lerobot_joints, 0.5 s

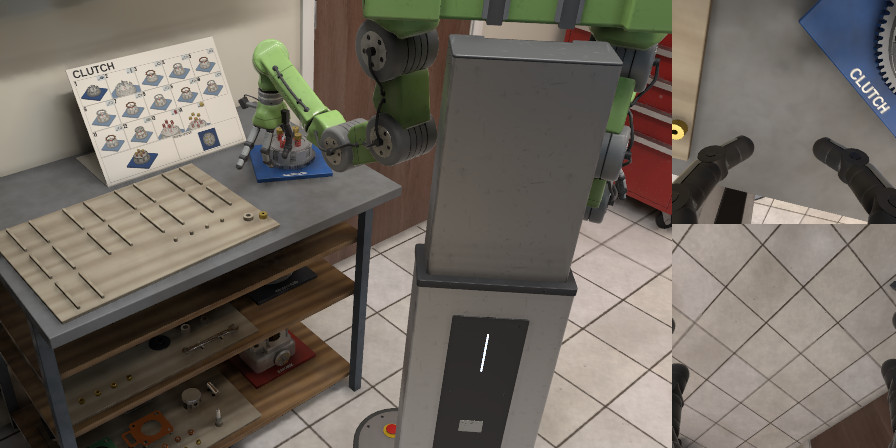R joints 20 -32 51 99 105 165 -6, 349 -297 85, 0 0 -100, 0 100 0, 126, tips 18 -74 147, 18 74 147, -18 74 147, -18 -74 147. L joints 41 -11 58 67 118 151 -132, 392 471 104, 1 0 -100, 88 -47 1, 126, tips 18 99 131, 18 -104 128, -18 -28 147, -18 28 147. Torso joints 748. Base. Camera -1206 245 976, 83 3 -55, 6 -100 3
{"right_j1.pos": 20.4, "right_j2.pos": -31.8, "right_j3.pos": 51.0, "right_j4.pos": 99.1, "right_j5.pos": 104.8, "right_j6.pos": 165.0, "right_j7.pos": -5.6, "right_grip.pos": 100, "right_thumb_x.pos": 18.4, "right_thumb_y.pos": -73.8, "right_thumb_z.pos": 146.7, "right_index_x.pos": 18.4, "right_index_y.pos": 73.7, "right_index_z.pos": 146.7, "right_middle_x.pos": -18.4, "right_middle_y.pos": 73.7, "right_middle_z.pos": 146.7, "right_ring_x.pos": -18.4, "right_ring_y.pos": -73.6, "right_ring_z.pos": 146.7, "left_j1.pos": 41.4, "left_j2.pos": -10.6, "left_j3.pos": 58.3, "left_j4.pos": 66.9, "left_j5.pos": 117.6, "left_j6.pos": 150.9, "left_j7.pos": -132.2, "left_grip.pos": 100, "left_thumb_x.pos": 18.4, "left_thumb_y.pos": 98.8, "left_thumb_z.pos": 130.6, "left_index_x.pos": 18.4, "left_index_y.pos": -104.2, "left_index_z.pos": 127.7, "left_middle_x.pos": -18.4, "left_middle_y.pos": -27.6, "left_middle_z.pos": 146.6, "left_ring_x.pos": -18.4, "left_ring_y.pos": 27.8, "left_ring_z.pos": 146.5, "t1.pos": 747.6, "forward.pos": 0.0, "left.pos": 0.0, "turn_left.pos": 0.0}

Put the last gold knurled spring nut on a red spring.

{"right_j1.pos": 20.4, "right_j2.pos": -31.8, "right_j3.pos": 51.0, "right_j4.pos": 99.0, "right_j5.pos": 104.8, "right_j6.pos": 165.0, "right_j7.pos": -5.6, "right_grip.pos": 100, "right_thumb_x.pos": 18.4, "right_thumb_y.pos": -73.8, "right_thumb_z.pos": 146.7, "right_index_x.pos": 18.4, "right_index_y.pos": 73.6, "right_index_z.pos": 146.7, "right_middle_x.pos": -18.4, "right_middle_y.pos": 73.6, "right_middle_z.pos": 146.7, "right_ring_x.pos": -18.4, "right_ring_y.pos": -73.6, "right_ring_z.pos": 146.7, "left_j1.pos": 54.6, "left_j2.pos": -22.2, "left_j3.pos": 58.1, "left_j4.pos": 77.1, "left_j5.pos": 119.7, "left_j6.pos": 148.5, "left_j7.pos": -130.5, "left_grip.pos": 100, "left_thumb_x.pos": 18.4, "left_thumb_y.pos": 98.8, "left_thumb_z.pos": 130.6, "left_index_x.pos": 18.4, "left_index_y.pos": -104.9, "left_index_z.pos": 126.0, "left_middle_x.pos": -18.4, "left_middle_y.pos": -27.9, "left_middle_z.pos": 146.6, "left_ring_x.pos": -18.4, "left_ring_y.pos": 28.1, "left_ring_z.pos": 146.6, "t1.pos": 747.5, "forward.pos": 0.0, "left.pos": 0.0, "turn_left.pos": 0.0}
